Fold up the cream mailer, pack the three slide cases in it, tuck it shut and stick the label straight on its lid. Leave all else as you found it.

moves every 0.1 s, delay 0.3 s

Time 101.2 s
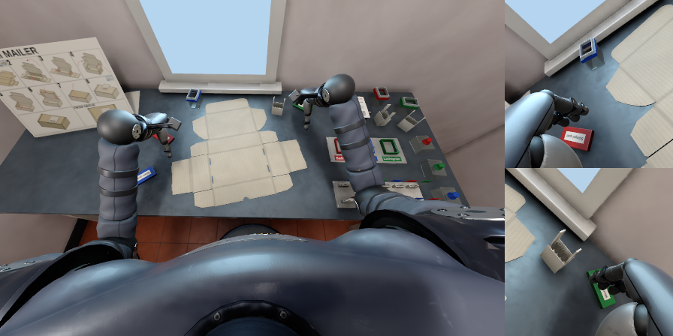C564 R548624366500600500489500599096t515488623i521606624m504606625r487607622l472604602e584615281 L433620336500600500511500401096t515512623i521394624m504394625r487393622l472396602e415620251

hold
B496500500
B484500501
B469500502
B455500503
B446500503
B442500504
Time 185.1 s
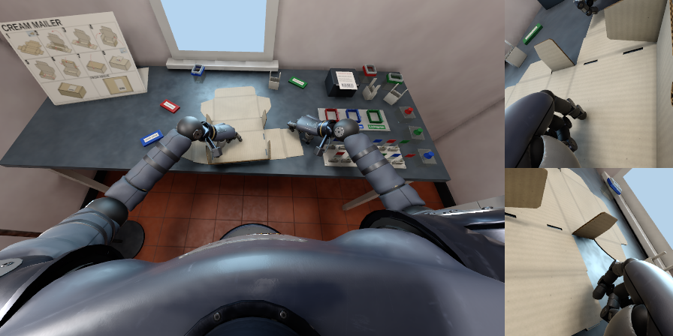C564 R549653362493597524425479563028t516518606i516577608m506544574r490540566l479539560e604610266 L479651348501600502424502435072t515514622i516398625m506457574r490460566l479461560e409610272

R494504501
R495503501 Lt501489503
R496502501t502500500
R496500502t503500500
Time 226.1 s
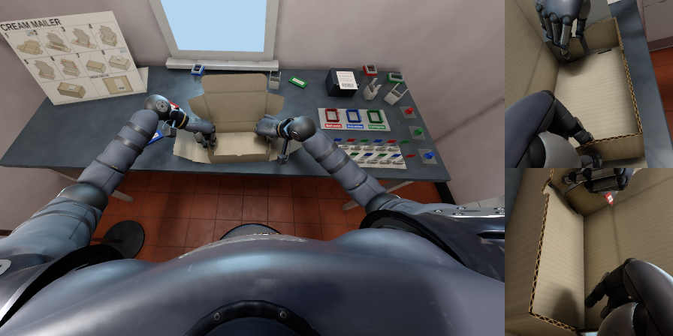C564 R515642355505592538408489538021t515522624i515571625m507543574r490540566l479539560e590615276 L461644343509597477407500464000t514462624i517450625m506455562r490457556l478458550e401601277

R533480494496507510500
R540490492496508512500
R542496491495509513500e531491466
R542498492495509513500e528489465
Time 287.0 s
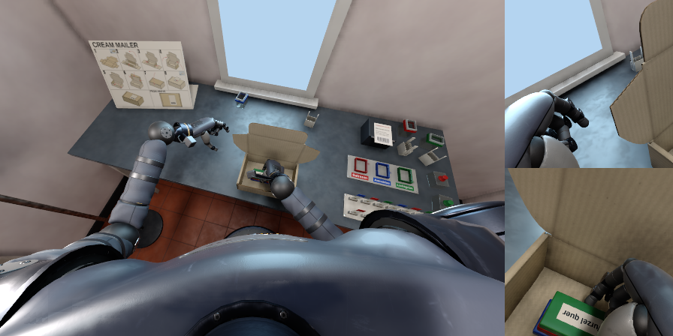C564 R513672326470595509524498597026t515518624i515572625m506545563r490543556l478541551e574625236 L471642351544590501450525417048t515496624i515410625m506456574r490460566l479461559e415619257

R498501504 L497500503500499500500 B496500494
R497501505i501486497 L496500505 B495500491
R496501507500499500500t500514498 L495500506500499500500 B493500489
R494501509t500515498 L493500507500499500500 B491500486
R493501511500498500500 L490500507500498500500 B489500484
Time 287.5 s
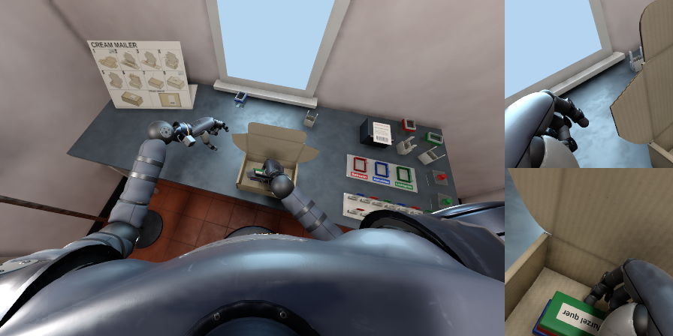C564 R512672327470595509523498597025t516518624i515572625m506545563r490543556l478541551e574625236 L470642352544590501450525417048t515496624i515410625m506456574r490460566l479461559e416619257

R491501512500497500500 L488499508500497500500 B488500482
R489501513500497499500 L486500509500497500500 B487500480
R487501514499497499500 L484500509500497500500 B486500479
R485501515499496500500 L481500509500496500500 B485500478
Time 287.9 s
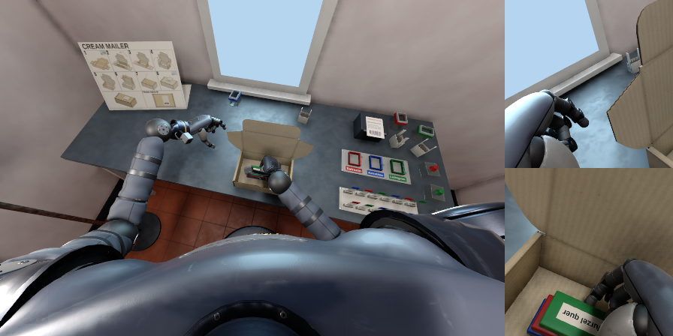C564 R509672331470595508520498598025t516518624i515572625m506545563r490543556l478541551e572626241 L466642355544590502452525416048t515496624i515410625m506456574r490460566l479461559e415618259

R483501515500496500500 L480500509500496500500 B485500477
R483501515500496500500 L480500508500496500500 B485500476
R482501515500496500500 L479500508500496500500 B484500476
R481501515500496500500 L478500508500495501500 B484500476
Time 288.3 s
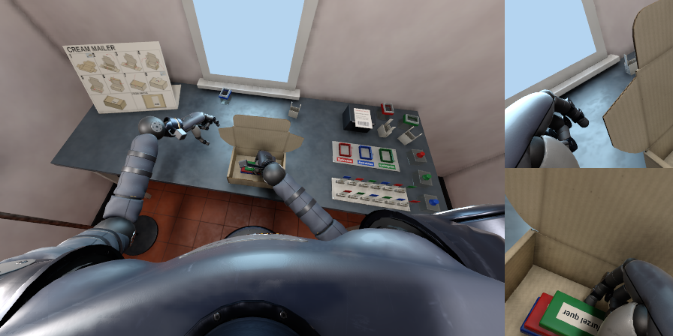C564 R503672338470595506515498599025t516518624i515572625m506545563r490543556l478541551e567627248 L459642359544590504457525414048t515496624i515410625m506456574r490460566l479461559e413617260

R481501513500495500500 L477500507500495501500 B484500476
R480501512500495500500 L477500506500495500500 B485500477
R480501512500496500500 L478500505500496500500 B486500478
R480501511500496500500 L478500503500496500500 B487500480
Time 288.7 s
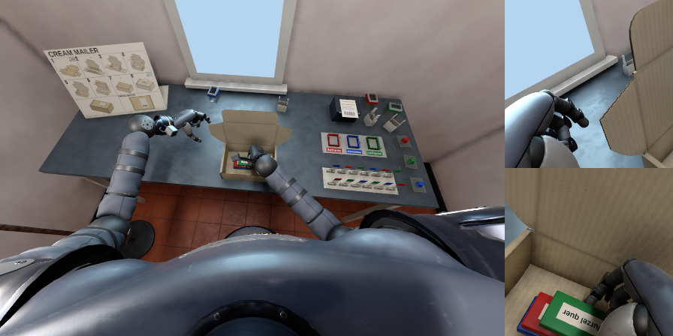C564 R496672343469595505510498599025t516518624i515572625m506545563r490543556l478541551e563627256 L451642362544590507461525411048t515496624i515410625m506456574r490460566l479461559e410615260

R481501510500496500500 L478500503500496500500 B488500482
R482501508500496500500e491496516 L479500501500496500500 B489500484
R483501506500496500500 L481500501500496500500 B491500486
R485501505500496500500 L484501500500497500500 B492500489
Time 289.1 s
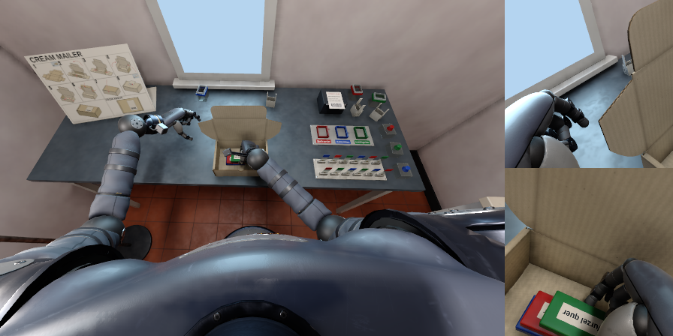C564 R487672349469595502503498600025t515518624i515572625m506545563r490543556l478541551e556626264 L440642364543590510468525409048t515496624i515410625m506456574r490460566l479461559e407614260

R486501504500497500500 L486501499500497500500 B494500491
R488501502500498500500 L488500498 B496500494
R490501500500498500500 L490500497500498500500 B498500497
R493501500 L492501497
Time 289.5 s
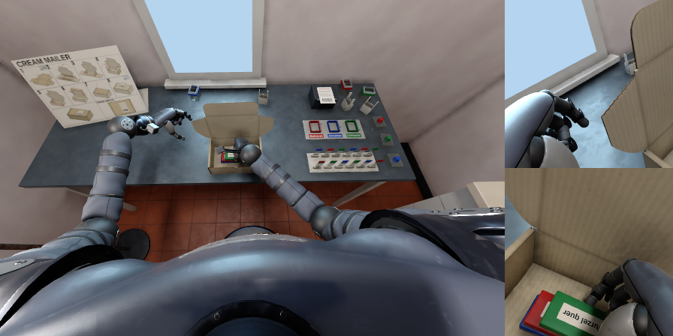C564 R480672351469595501497498600025t515518624i515572625m506545563r490543556l478541551e553624269 L433642364543590512473525407048t515496624i515410625m506456574r490460566l479461559e405613258

R495501500500499500500 L494501498500499500500
R496501499 L496500499500499500500
hold
hold
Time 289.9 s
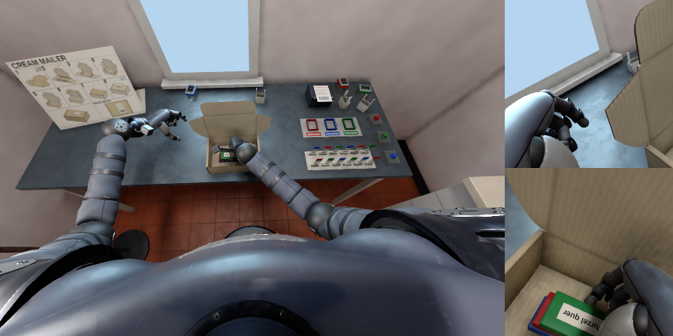C564 R476672352469595500495498600025t515518624i515572625m506545563r490543556l478541551e551624271 L429642363542590513475525407048t515496624i515410625m506456574r490460566l479461559e403613256

hold
R500500500
R500499500 L500499500
Re501506500 Le498505500
Rt499511498i502489498e501511501 Le497509501
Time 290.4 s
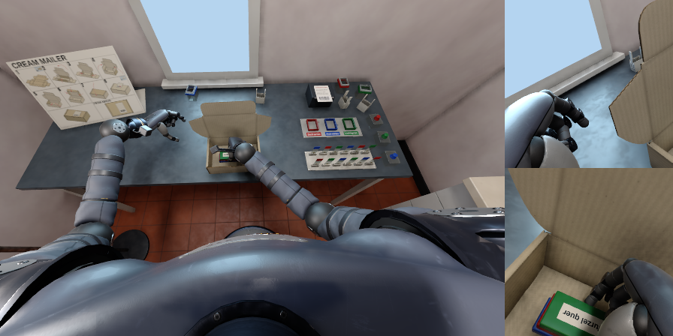C564 R476672351469595500494498600025t515518624i515572625m506545563r490543556l478541551e550624271 L428642363542590514476525406048t515496624i515410625m506456574r490460566l479461559e403613256

Rt499507499i502493499e501514501 Le496512501
Rm500500501l501500501e501516501 Le495512502
Ri501493499r500500501e501518502 Le495514502
Rm500499502e501519503 Le495515503
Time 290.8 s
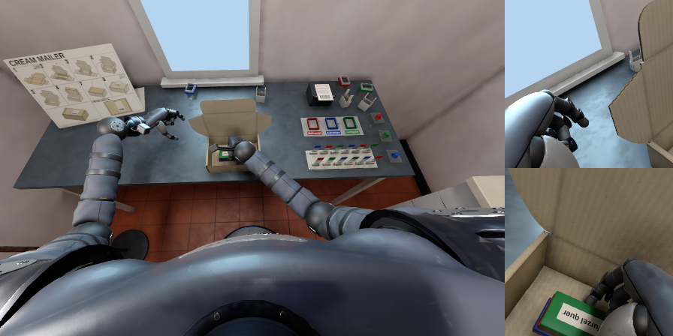C564 R476669351469595500494498600026t515518624i515572625m506545563r490543556l478541551e551623271 L428639363542590514476525406048t515496624i515410625m506456574r490460566l479461559e402612256

Ri500493499e500520503 Le495516504
Re500520503 Le495516504
Re499520504 Le495516504
Re499518504 Le495515504
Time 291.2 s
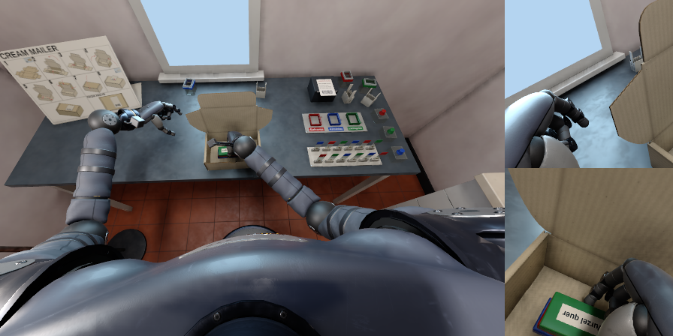C564 R476660351469595500494498600026t514518624i516573626m506544565r490543557l478541552e551624272 L428630363542590514476525406048t515496624i515410625m506456574r490460566l479461559e400610257

Re498516504 Le496513504
Re498514503 Le497511504
R500500500e499512503 L500500500e497510503
R500501500t502507499r500499501l500500501e499509503 L500501500e498507502
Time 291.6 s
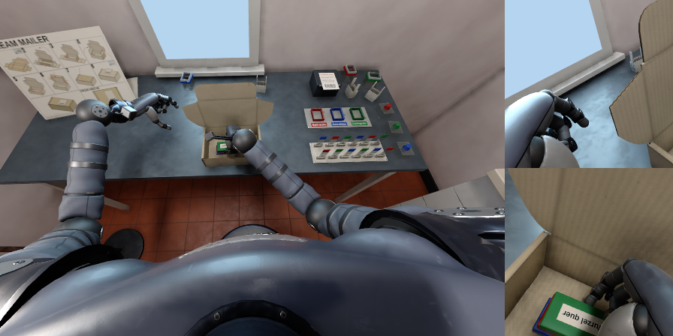C564 R476652351469595500494498600025t514518624i515573626m506544565r490543557l478541552e551622273 L428622363542590514476525406048t515496624i515410625m506456574r490460566l479461559e398608258

Re499506502 Le499505501
hold
hold
hold
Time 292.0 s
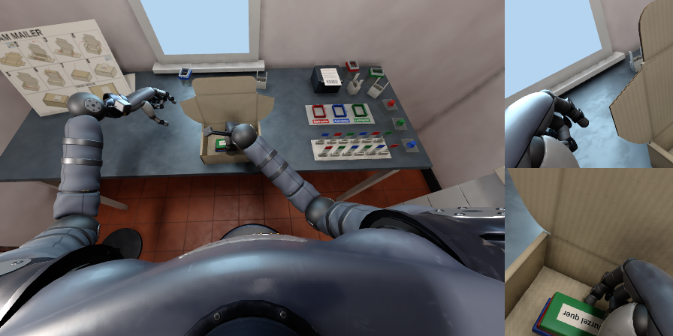C564 R476647351469595500494498600025t514518624i515573626m506544565r490542558l478541552e550622274 L428617363542590514476525406048t515496624i515410625m506456574r490460566l479461559e397607260

R500502500
R500504500
R500505500
R500506500t500509499i501491499
Rt500510498i501490498m500501499r500501499l501500499
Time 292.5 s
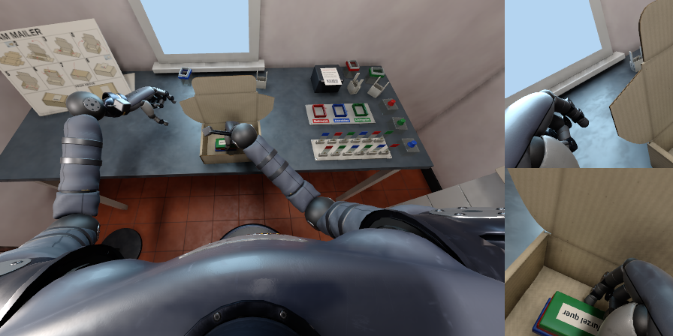C564 R476647351469595500494498600026t515518624i515573626m506544565r490542558l478541553e550623274 L428617363542590514476525406048t515496624i515410625m506456574r490460566l479461559e397607260

Rt500512498i501489498r499501498
R500505499t500514498i501488497m500501498l500500499
Rt500515498i501487497
Rt501516498i502486497
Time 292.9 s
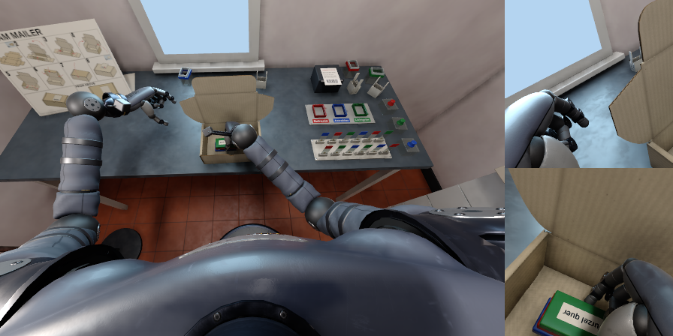C564 R475648352469595500494498600026t515518624i515572625m506545564r490543557l478541552e550623274 L428617363542590514476525406048t515496624i515410625m506456574r490460566l479461559e397607260

Rl500500499
hold
R501505500t500515497 L507500499t500491500i500509500
R500506500 L520500497t500487500i500512500
L528500495t500488500i500512500
L526501495t501496500i501504500
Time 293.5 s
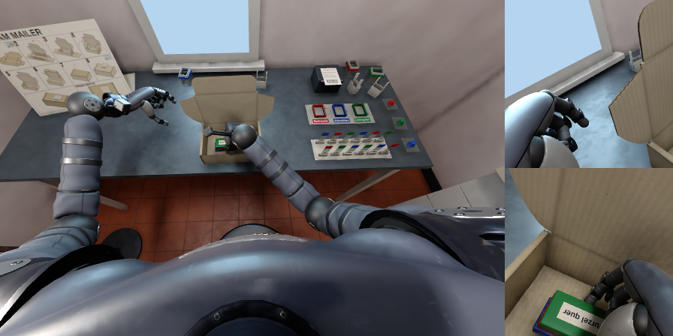C564 R475648352469595500494498600025t516518624i516572625m506545563r489543556l478541551e550623274 L429617363542590514476525406046t515495624i515412625m506456574r490460566l479461559e397608260

L518504491501500500500t500500501i500503500
L511508482t500501500
R500506499 L506509477t500495499i501508499m500500499r500500499l500500499
R501507499 L505508478t501489498i502513498m500500497r500500497l501500497
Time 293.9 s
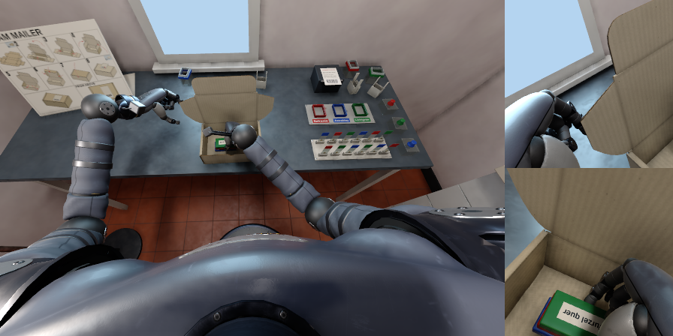C564 R475648352469595500494498600025t515518624i516572625m506545563r489543556l478541551e550623274 L438617361542590514476526406030t515484624i515422625m506456574r490460566l479461559e399610260

L506508481t501488498i502515498
L507507484t500502501i500499501m500500501r500500501l500500501
L508505487i499495501l500500502
L510503490t499507501
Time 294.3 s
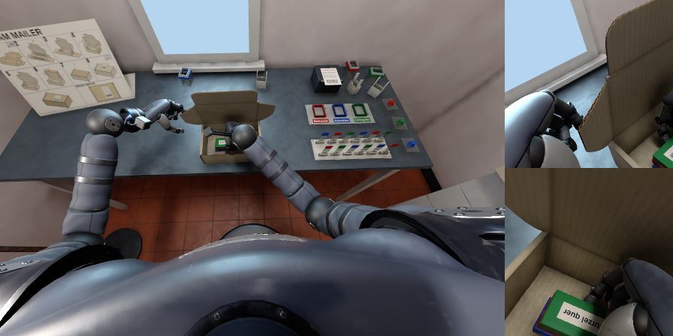C564 R475648352469595500494498600025t516518624i516572625m506545563r489543556l478541551e550623274 L441620352542589515476527407022t516478623i515427625m506456572r490460564l479461558e400612251

L513503493i500498500m500500501l500500501
L515502496
L516501499i502502500
L516498502499501500500
